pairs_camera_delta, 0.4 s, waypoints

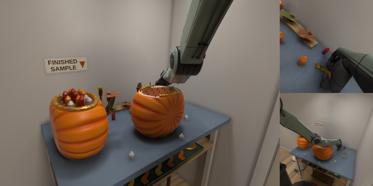R 63 79 1068, 1 90 44, -68 -32 66, 13, tips 22 33 129, 23 79 131, 8 53 90, -14 48 80. Base. Camera 414, 2 -95 -31

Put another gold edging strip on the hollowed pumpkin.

position x=+0 y=+5 z=+2 rotation rx=+0.4 ry=-0.4 rz=-0.6 thumb thumb_x=+0 thumb_y=+0 thumb_z=+1 index index_x=+0 index_y=+0 index_z=+0 middle middle_x=+0 middle_y=+0 middle_z=-1 ring ring_x=+0 ring_y=+0 ring_z=+0 | base forward=+0 left=+0 turn_left=+0.0
